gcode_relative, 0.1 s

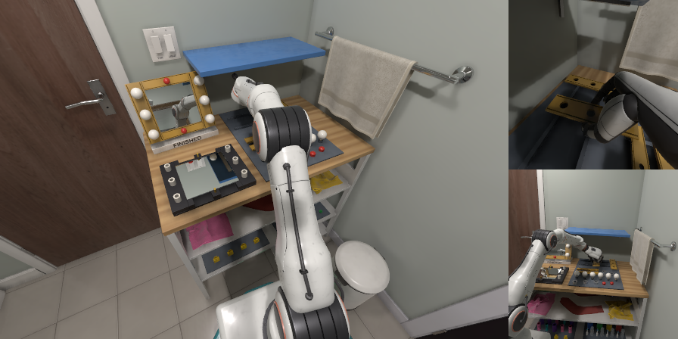R 871 -224 56, 48 -4 -88, 11 -99 11, 31, tips 22 31 176, 22 104 178, 9 63 90, -14 58 81, -31 59 73. Base. Head -20 45. Camera 19 128 584, 67 -24 -71, -34 -94 0

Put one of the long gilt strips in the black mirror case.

G91 G1 X-14.2 Y18.7 Z0.4 A-0.7 B0.5 C-0.5 S16.6
